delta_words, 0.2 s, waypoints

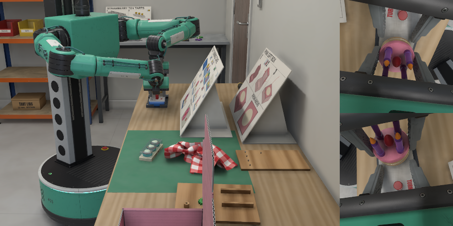R -63 538 1778, 2 70 71, 100 0 -2, 48. L -64 520 1817, 0 100 0, -100 0 3, 59. Base. Camera 582, 0 34 94, 100 1 0

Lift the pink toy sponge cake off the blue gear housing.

R down 8 tipnear 1 L right 1 up 12 near 1 tipaway 0 close 10
